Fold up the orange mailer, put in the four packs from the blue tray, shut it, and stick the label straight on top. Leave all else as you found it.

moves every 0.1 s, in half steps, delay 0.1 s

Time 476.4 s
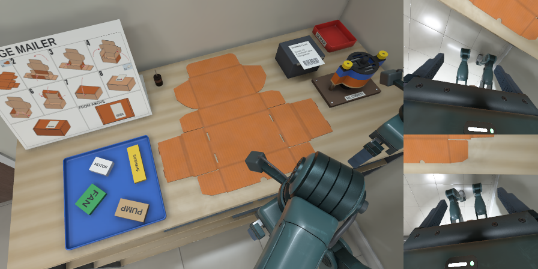C562 R589619303500600500586501552110e663577308 L533619268500600501586500552110e496577204

hold
B501502499
B505506495
B510512491
B515518486
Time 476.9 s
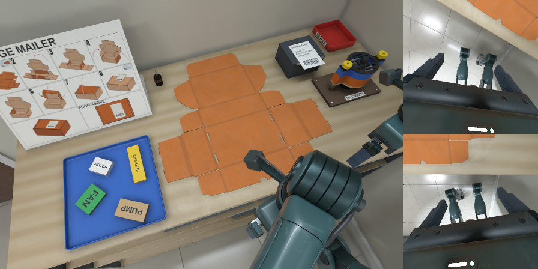C562 R588619304499600500586501551110e662577307 L531619269500600501586500551110e493577206

B519523482
B523527479
B525531476
B527533474
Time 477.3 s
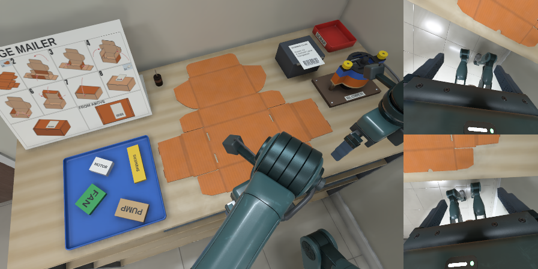C562 R579619308499600500589501545110e654577307 L521619277500600501589500545110e479577216

B529535473
B530535473
B530535472
B527533474
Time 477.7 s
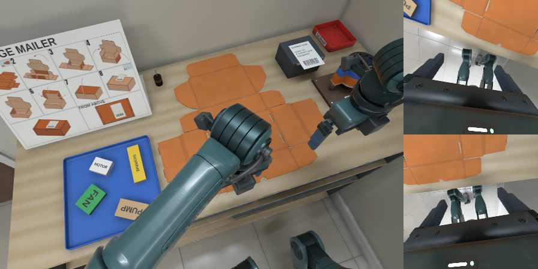C562 R569619314500600500593500538110e643577306 L508619288500600501593500538110e461577230

B525530476
B522526479
B518522483
B514517487
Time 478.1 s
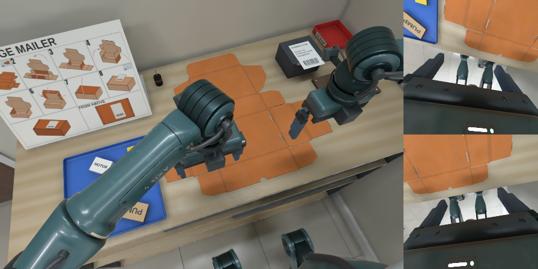C562 R561619319500600500595501532110e634577307 L499619297500600501595500532110e448577243

B510512491
B505506495
hold
hold
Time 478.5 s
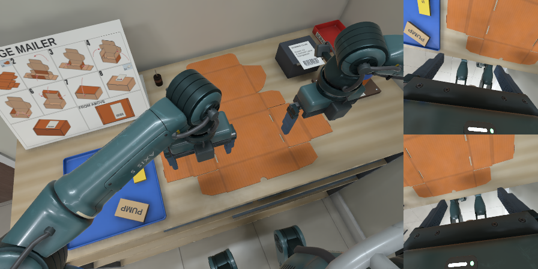C562 R559619320500600500595500530110e632577307 L496619299500600501595500530110e445577246

hold
hold
hold
R500494500e500494500 L500494500e500494500
R500478500e500478500 L500478500e500478500
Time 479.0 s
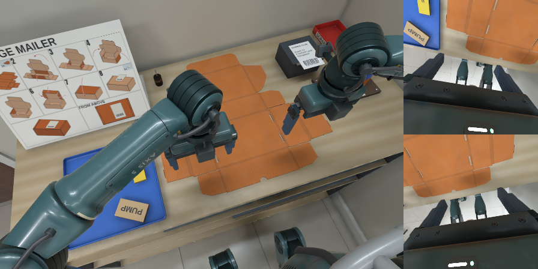C562 R559619320500600500595501530110e632577307 L496619299500600501595500530110e445577246

R500462500e500462500 L500462500e500464500
R500452500e500456500 L500452500e500456500
R500452500e498456499 L500452500e502456501
R500458500e500458500 L500458500e500458500
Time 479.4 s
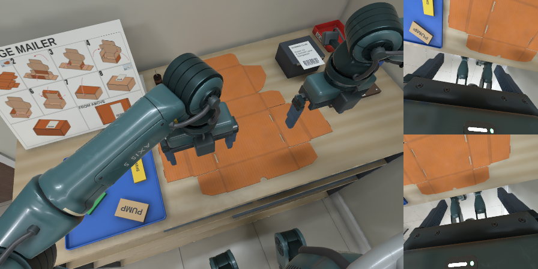C562 R559611320500600500595501530110e632570307 L496610299500600501595500530110e445570246

R500470500e502462501 L500470500e498462499
R500486500 L500486500
R500498500
hold
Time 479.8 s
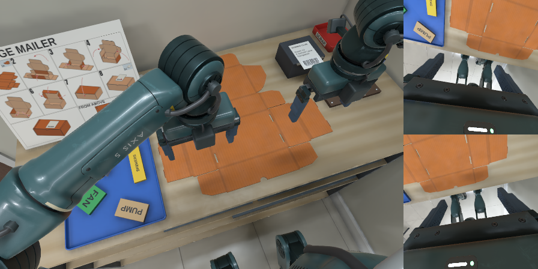C562 R559605320499600500595501530110e632563307 L496605299500600501595500530110e445563246

hold
hold
R514540503499500502460 L501540498501500498460
R526582504501500503460 L501582496501500496460
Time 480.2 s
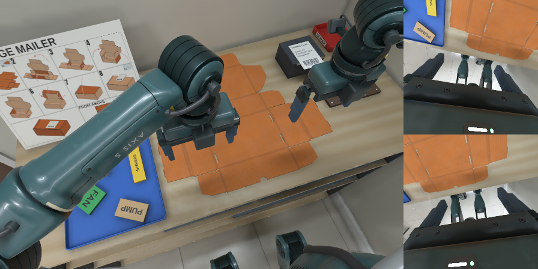C562 R560608320499600500595501530105e634565307 L496608299500600501595499530105e444564246

R532600506500500504460 L501600498501500496460
R532596506500500504460e543544504 L501596496503500497460e481534503
R533598504500500504463e542544502 L502598494503500497463e484532502
R533598504500500504500e540546501 L500598496503500497500e485536505
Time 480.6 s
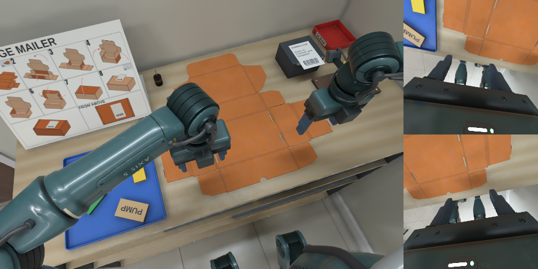C562 R567630322496600501595503530070e643575309 L497630298503600503595497530069e439573247

R532596506500500504500e537548500 L499596497503500497500e486540507
R532596506500500504500e536546497 L501596496503500497500e488540508
R530596506500500504500e532546496 L501596496501500496500e491542512
R528590505500500504500e527544496 L501590496501500496500e492540510
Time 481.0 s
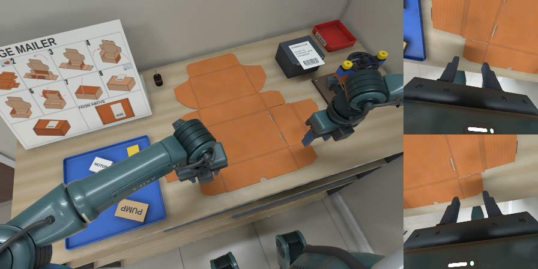C562 R574651323493600501595506530050e650585308 L497651298505600505595494530050e437581249

R518556503 L499556497
R506520500 L499520497
hold
hold
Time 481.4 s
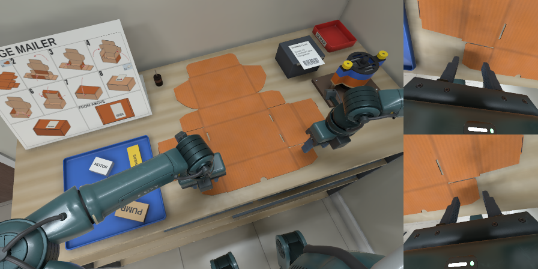C562 R576659323492600501595507530050e653589308 L497658298506600505595493530050e436585250

R501518503 L499518502
R500536504 L499536504
R500538504 L499538504
R499526502 L499526502
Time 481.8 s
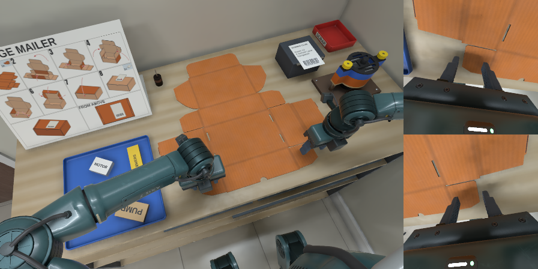C562 R576664324492600501595507530050e652591309 L496664298506600505595493530050e437588251

R500518500 L501518498
R500514500 L500512500
L500506500
hold
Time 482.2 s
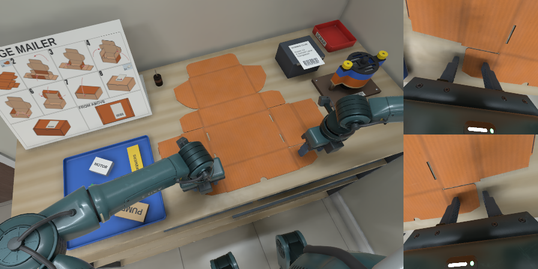C562 R576667324492600501595507530050e651592309 L496666298506600505595493530050e437589252

hold
R493504497 L507504503
R487504495 L515504506
R481504493 L519504507
R483502493 L517502507
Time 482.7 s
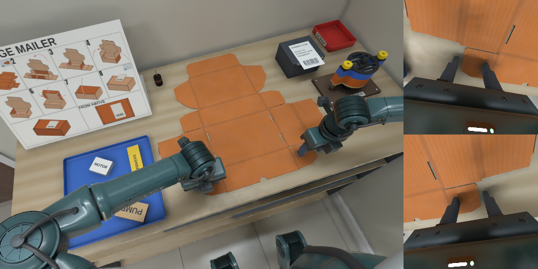C562 R575667324493600502595506530050e649592310 L498666299505600505595494530050e438589254

R489494496 L511494504
R493484497 L507484503
R491472496 L510472502
R487466495 L512466503
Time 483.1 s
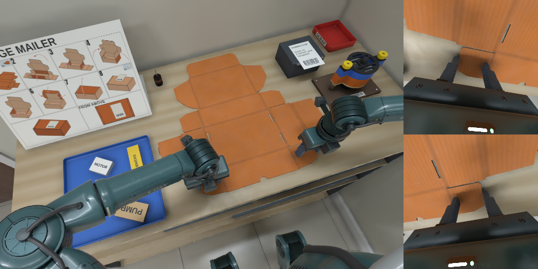C562 R574665323494600501595506530051e649591310 L499665299504600505595494530051e439587254

R483464493e494478500 L517462507e506478500
R478462491499500504500 L522460509502500494500e506476500
R471462491496500509500 L529462509504500491500
R466464489497500514500 L534466511505500487500
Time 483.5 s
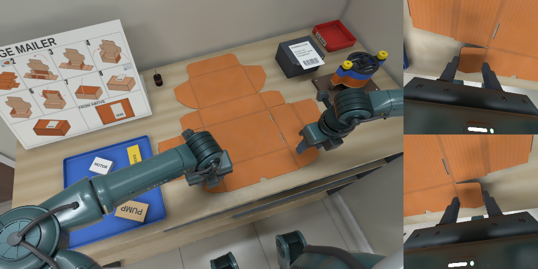C562 R571657322493600501595507530051e648587310 L501656300506600505595493530051e440583254

R457470485494500519500 L542470514507500481500
R451478483493498523500 L549478517507500477500
R447490483489498528500 L553490517509500473500
R448504484488500530500 L553504517510500470500
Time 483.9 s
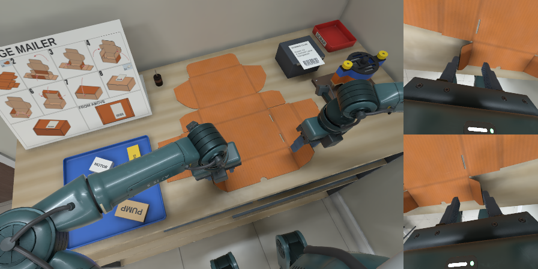C562 R563649320480598498593519530050e647587310 L510649302517598510594480530050e440583255

R451518483488500530500 L550518516508500469500
R453530483489500528500 L546530514507500471500
R458544486489500528500 L542544513507500473500e492540503
R468554489490500524500 L532554511505500476500e494542504
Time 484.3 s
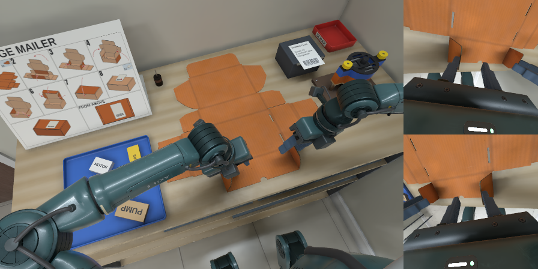C562 R553650316461592492588539528050e648593311 L520650305537592516588460528050e439590255

R471532491493500523500 L528532511507500477500e492536499
R480526490494500519500 L520528504508500480500
R487528495495500517500 L514528503507500483500
R493524497494500515500 L507524503505500487500
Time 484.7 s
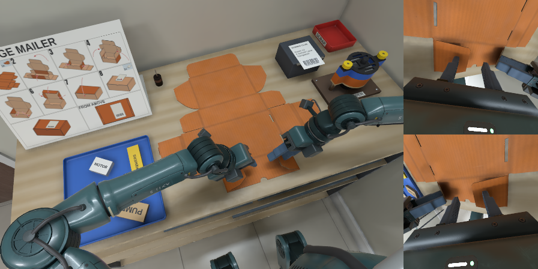C562 R547658315447584487580554525050e650599311 L525658307551584520580446525050e437597255

R496514499 L504514501504500491500
R500502500500500500500 L500504500501500498500
R504488501504500489500e487476506 L496488499496500511500
R511472504506500479500e482460508 L488472497491500522500
